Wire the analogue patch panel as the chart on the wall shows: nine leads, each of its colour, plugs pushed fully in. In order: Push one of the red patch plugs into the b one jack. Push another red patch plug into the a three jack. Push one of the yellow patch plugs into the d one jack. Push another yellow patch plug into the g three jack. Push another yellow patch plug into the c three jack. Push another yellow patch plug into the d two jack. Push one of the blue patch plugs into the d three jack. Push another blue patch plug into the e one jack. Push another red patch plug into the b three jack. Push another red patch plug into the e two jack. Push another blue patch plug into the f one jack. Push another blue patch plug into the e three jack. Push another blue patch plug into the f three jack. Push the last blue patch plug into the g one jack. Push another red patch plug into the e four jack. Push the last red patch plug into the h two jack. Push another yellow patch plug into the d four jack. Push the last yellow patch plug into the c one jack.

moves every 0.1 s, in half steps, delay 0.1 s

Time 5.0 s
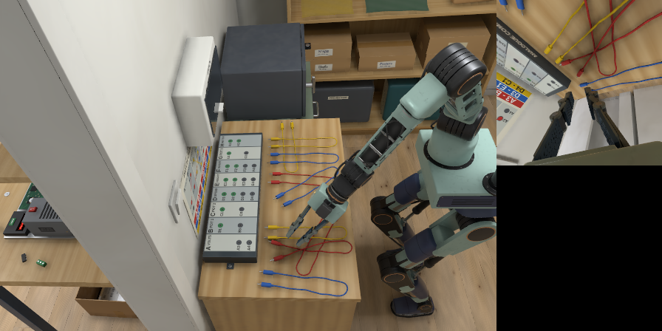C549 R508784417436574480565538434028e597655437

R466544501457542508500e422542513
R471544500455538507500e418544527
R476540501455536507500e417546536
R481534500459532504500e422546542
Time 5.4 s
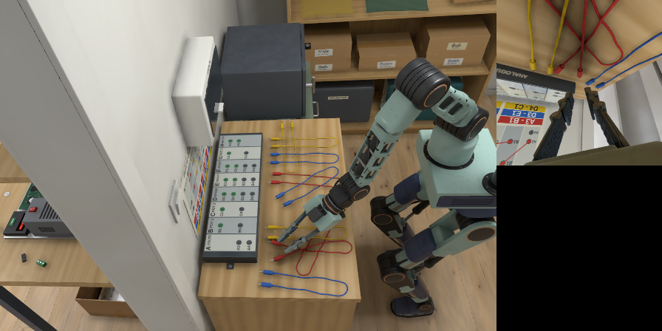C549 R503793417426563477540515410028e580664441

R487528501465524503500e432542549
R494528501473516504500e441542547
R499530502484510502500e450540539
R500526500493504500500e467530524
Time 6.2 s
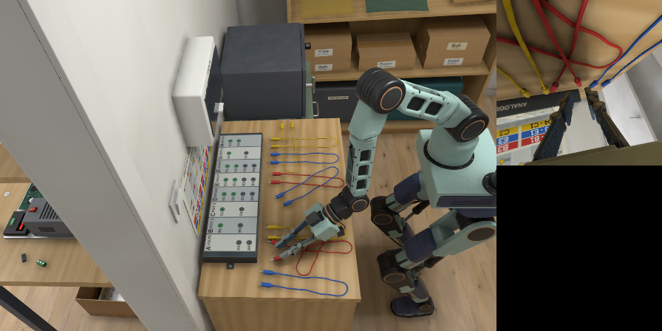C549 R501801417422558476530500405028e566675452

hold
R496514495e486516507
R494528491e473532516
R494530494499500502500e472534517
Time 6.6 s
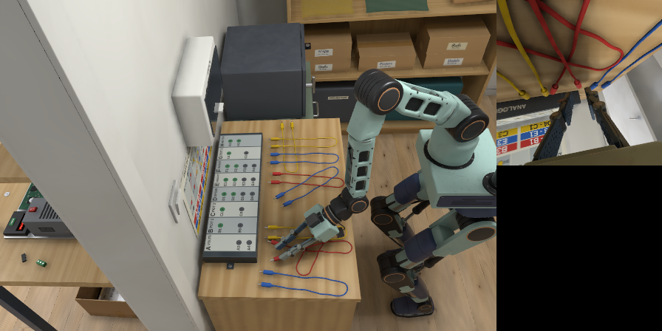C549 R500805416422558476530500404028e563678453

R498522499e479528515
R500512500e485516516
R500506500e489508517
Re495504511
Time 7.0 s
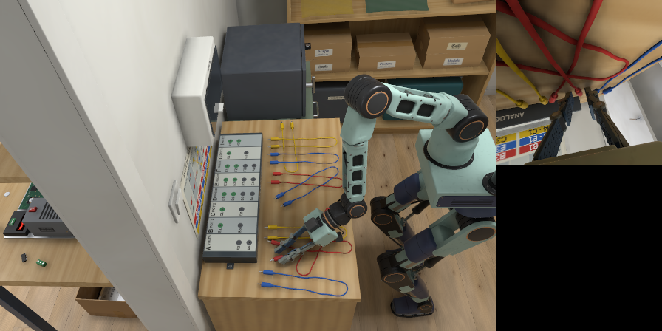C549 R500807416422557475530500405028e559682456

hold
R501500498
R500500500500500500472
R500500500
hold
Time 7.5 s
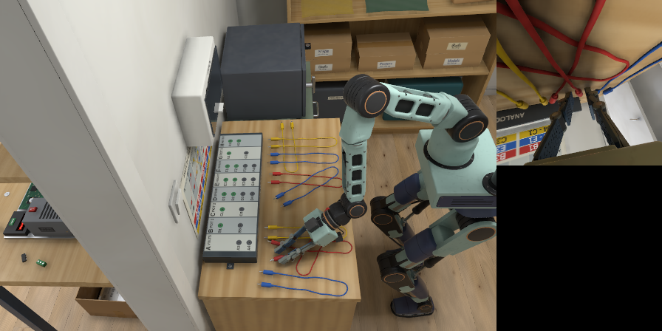C549 R500807416422557475530500405025e559682457

hold
hold
hold
hold
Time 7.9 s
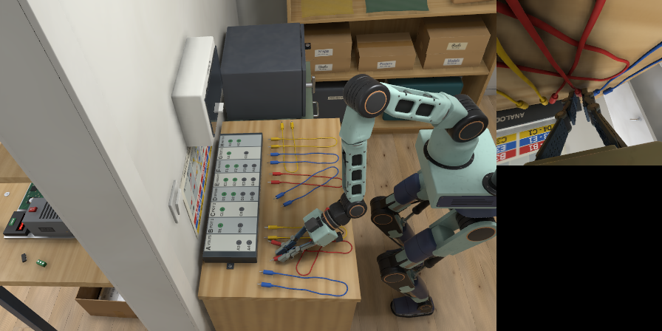C549 R500807416422557475530500405013e559682457

hold
R510480499e506484516
R524460499503498499500e514466530
R554456502516494501500e523456520
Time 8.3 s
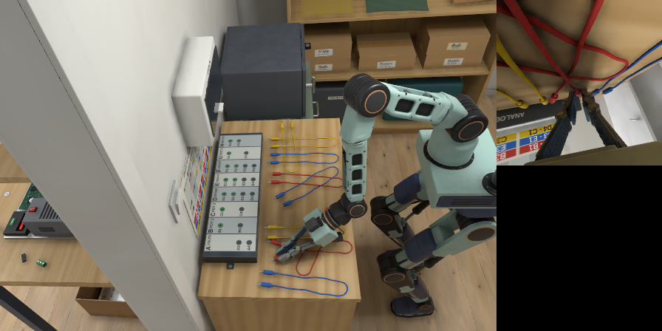C549 R503803416422557475530500405013e561679460

R583466501532488502500e537452484
R602474502542482501500e551450452
R609480505547480502500e560450437
R613484509549480498500e566456436
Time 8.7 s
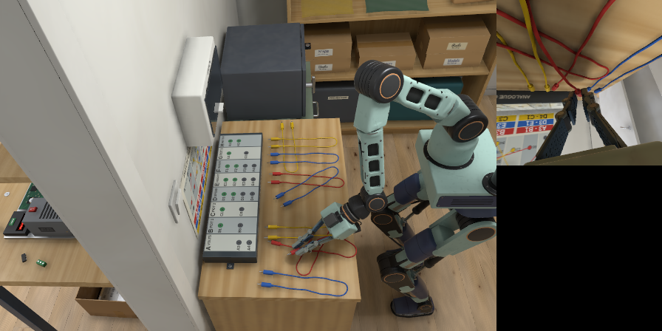C549 R523796417424562482542526413013e571668453

R612486511550480497500e568458439
R605484511553476496500e573458447
R596484515554472495500e578458458
R574484518556472491500e576458475
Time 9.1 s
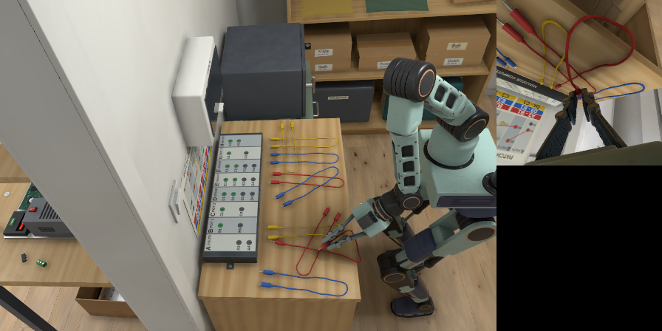C549 R543793419427568492555551433013e586659442

R552482519557470489500e565460492
R523480520554468487500
R495480523552468486500
R461480523551468483500
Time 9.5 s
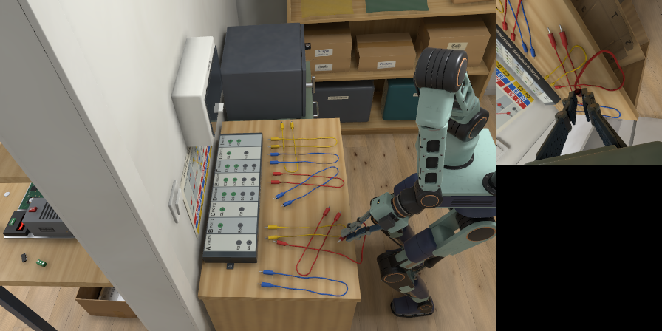C549 R551788424434575507572565477013e597651443

R434480524550468482500
R413482524545468482500
R396482523541468484500
R389484523537472484500
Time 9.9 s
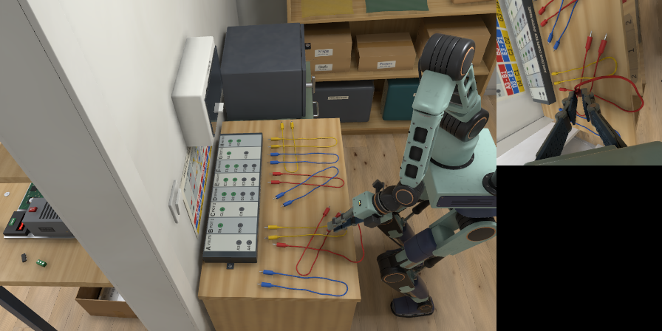C549 R534784429442579519581556516013e596650448

R387484519533474483500
R385486518529474485500
R383488519528476487500
R385490518525478488500
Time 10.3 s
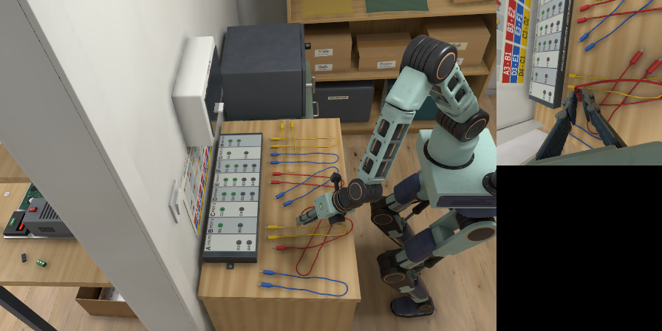C549 R512782433447581526583541539013e585656451

R385490515523478486500
R383490514521478485500
R382492516521480485500
R381494513520480487500
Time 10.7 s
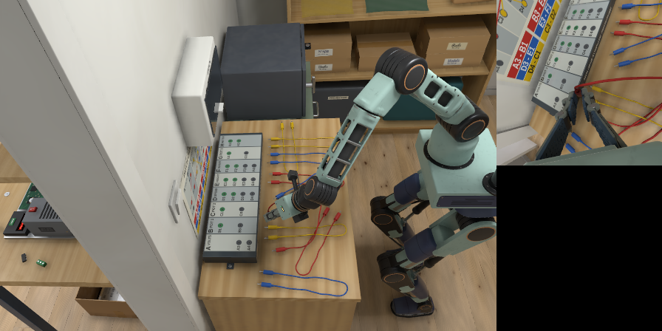C549 R483780437454582533579521558013e571667455

R383498512520478487500
R392504511520478487500
R401510509518480488500
R419518507512488493500
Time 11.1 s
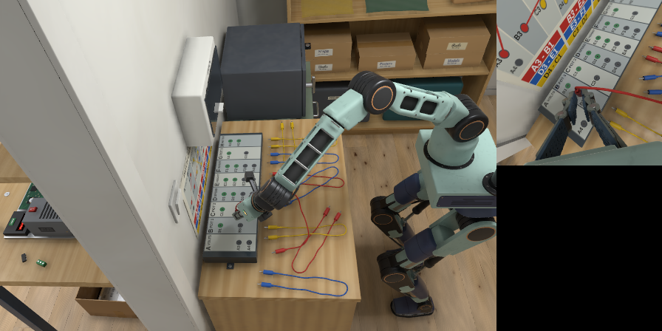C549 R460781440459583538571503571013e557687455

R439526506506494499500
R466532501
R488532497
R498518496
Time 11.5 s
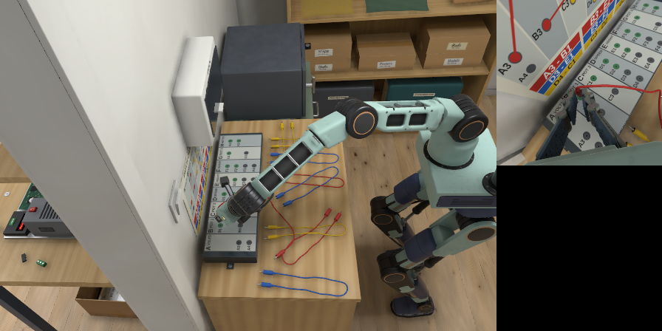C549 R451786441459582539569500572013e553699453

hold
R500500500
hold
R500502500
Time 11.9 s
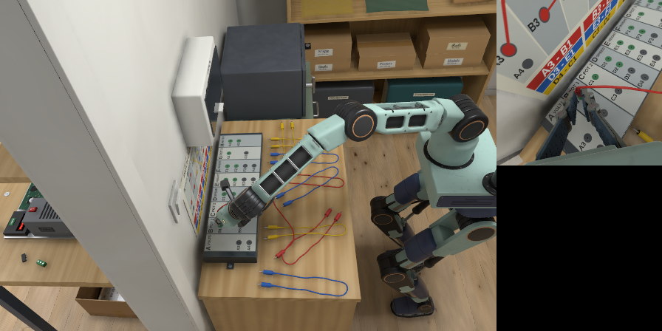C549 R451788440458582539569501573013e553700453

R501508498
R501514498
R499514497500498500500
R498510499
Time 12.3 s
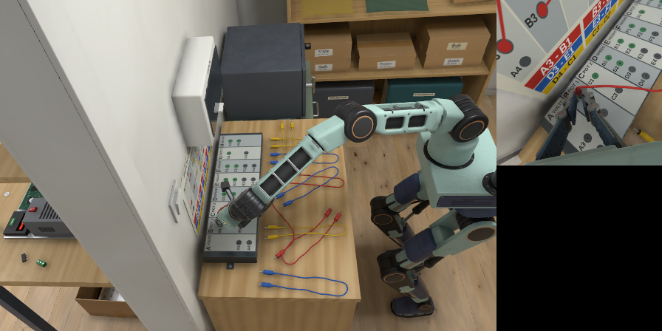C549 R451790440458582539569500573013e552701452

R500512500
R500514500
R501520498
R501528498
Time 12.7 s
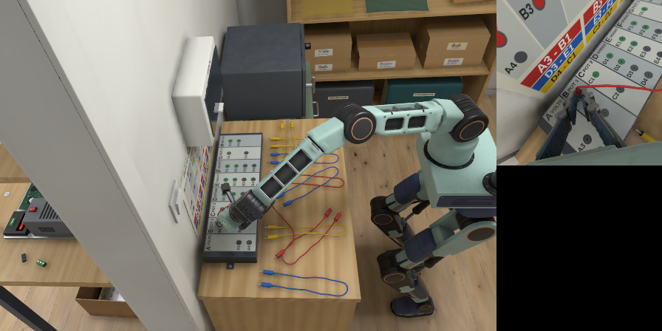C549 R451791440458582539568501573013e552702452

R502530497499500497500
R505532496
hold
hold
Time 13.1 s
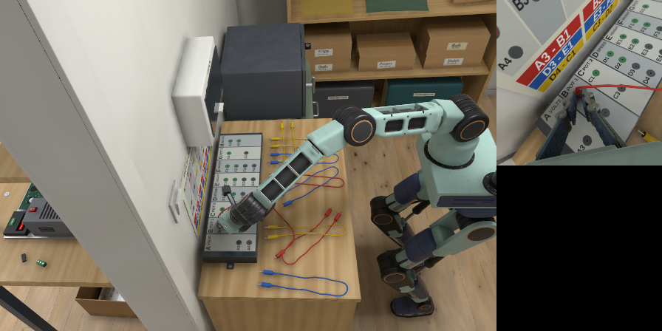C549 R451794440457581540569501573013e552703452

R503514499
R502506501
R500504500
hold
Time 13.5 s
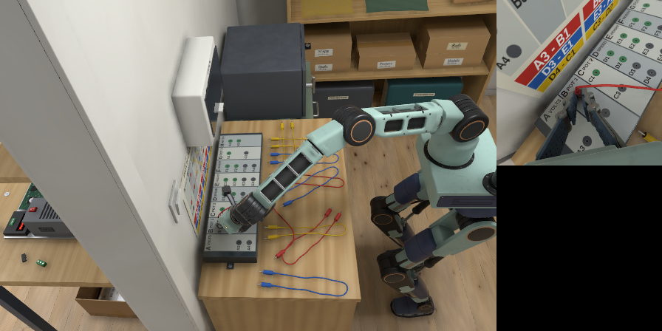C549 R451794440458582539568500573013e552703452

hold
R503504499500500500515
hold
hold
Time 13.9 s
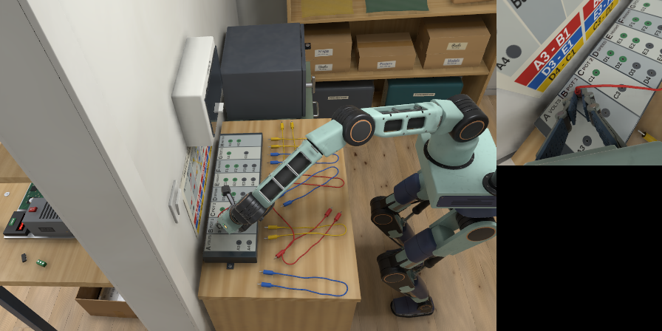C549 R452794440458582539568500573021e552703452

hold
R500496500
R506476494
R512452489
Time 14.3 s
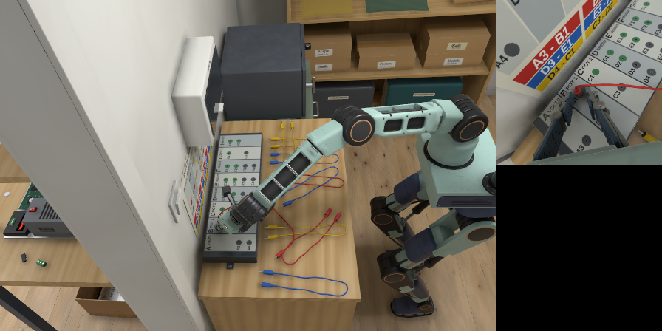C549 R452793440458582539568500573028e552702452

R525434480495504504500
R534430477488508507500e530422505
R540452479474516514500
R544484481461526520500
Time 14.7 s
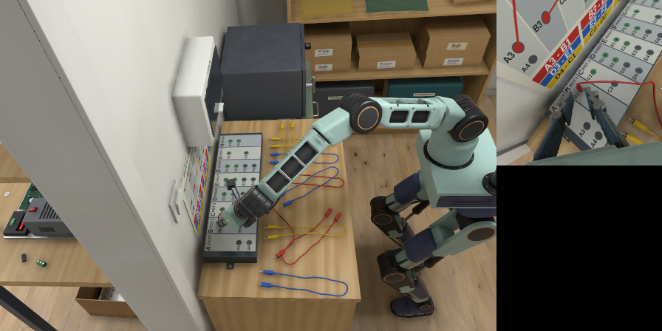C549 R457780436456582535571508570028e558686454

R545506486452530522500
R546512485451530520500
R549516484450532518500
R549518484450530515500
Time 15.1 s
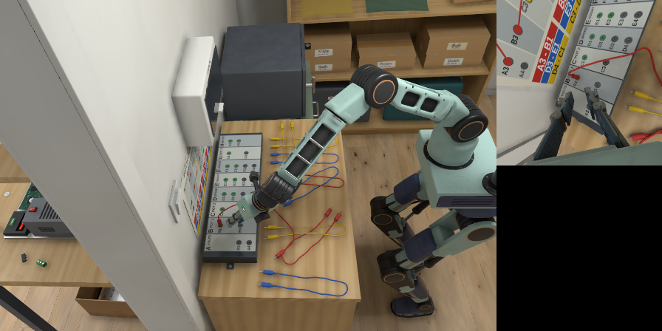C549 R469782432447583514580544540028e566671459

R548518486452528512500
R548516486451528509500e542466465
R535512487463522505500
R520508491477512502500
